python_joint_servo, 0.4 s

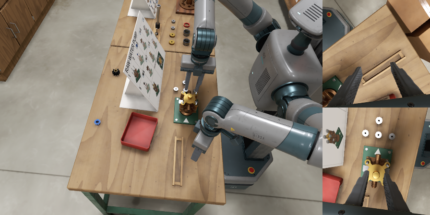R joints 126 3 -101 97 -54 79 1, 465 107 180, -1 -1 -100, -100 7 1, 35. L joints -12 132 17 119 127 -72 4, 451 393 170, 0 0 -100, 51 86 0, 69. Torso joints 571. Base. Camera 630 733 944, -4 -56 -83, -100 -2 6
right.servo_j([2.208, 0.047, -1.759, 1.691, -0.942, 1.379, 0.017])
right.gripper.move(0.035)
left.servo_j([-0.210, 2.298, 0.298, 2.082, 2.214, -1.256, 0.068])
left.gripper.move(0.069)
torso.move(0.571)
base.move(0.000, 0.000, 0.000)

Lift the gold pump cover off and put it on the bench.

right.servo_j([2.150, 0.013, -1.802, 1.735, -1.019, 1.295, 0.066])
left.servo_j([-0.208, 2.298, 0.298, 2.084, 2.214, -1.256, 0.068])
